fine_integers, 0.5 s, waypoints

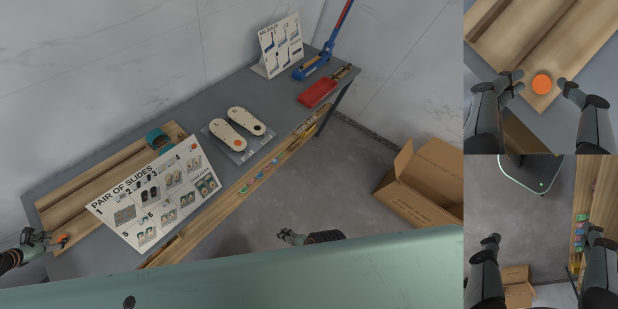R 164 -237 927, 6 0 -100, 85 53 5, 126, tips 0 -75 146, 12 74 147, -12 74 147. L 332 648 853, 51 -3 -86, -25 -96 -11, 52, tips 0 35 145, 12 -34 146, -12 -34 147. Base. Camera 119 -7 1649, 54 -7 -84, -13 -99 0
16412,-23716,92661,14952,27006,471,12610,0,-7491,14557,1152,7366,14673,-1152,7366,14673,33158,64834,85260,-29585,4312,-8215,5161,0,3496,14545,1151,-3377,14639,-1151,-3374,14669,0,0,0

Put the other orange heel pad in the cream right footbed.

16447,-23712,92657,14956,27012,478,12610,0,-7487,14559,1151,7360,14675,-1151,7361,14675,33220,64861,82832,-29571,4296,-8218,5174,0,3523,14545,1152,-3357,14644,-1151,-3401,14674,-19,-10,6
